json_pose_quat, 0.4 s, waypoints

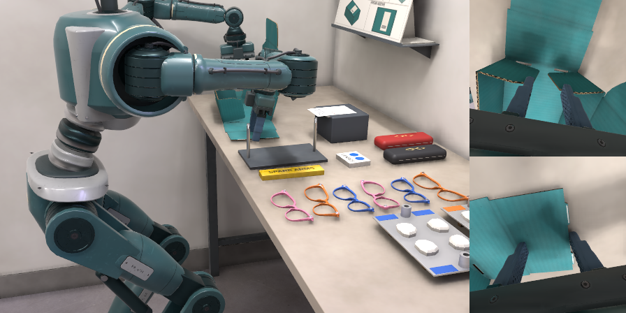R 404 31 16, -18 12 -98, -29 -96 -7, 60. L 513 369 88, 7 -3 -100, 95 -30 8, 41. Base. Camera -207 -1229 484, 37 85 -36, 91 -40 -1
{"right": {"position": [0.404, 0.031, 0.016], "rotation": [0.048, -0.984, 0.142, 0.098], "gripper": 0.060}, "left": {"position": [0.513, 0.369, 0.088], "rotation": [0.034, 0.806, 0.590, 0.020], "gripper": 0.041}, "base": [0.000, 0.000, 0.000]}

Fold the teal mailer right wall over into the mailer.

{"right": {"position": [0.406, 0.040, 0.037], "rotation": [0.012, -0.993, 0.117, 0.028]}, "left": {"position": [0.511, 0.374, 0.060], "rotation": [0.018, 0.805, 0.593, 0.009], "gripper": 0.045}}
